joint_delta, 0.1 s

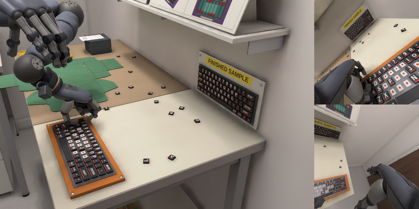R joints 110 13 -81 97 -106 96 -99, 517 34 313, 0 0 -100, 100 0 0, 96, tips 15 -12 123, 21 106 124, 4 106 125, -13 107 122, -28 104 102. L joints 79 51 -104 129 40 -104 126, 440 250 23, 1 7 -100, -70 -71 -6, 16, tips 17 -25 106, 17 -68 108, 7 -44 74, -10 -41 63, -22 -40 58. Torso joints 681. Base. Camera 891 -382 485, -29 83 -47, 95 32 0

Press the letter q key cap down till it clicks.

R500499500500500501501500 L497483494477505484490499t500500500i500500500m500500499r500500501l500500500 B500500500
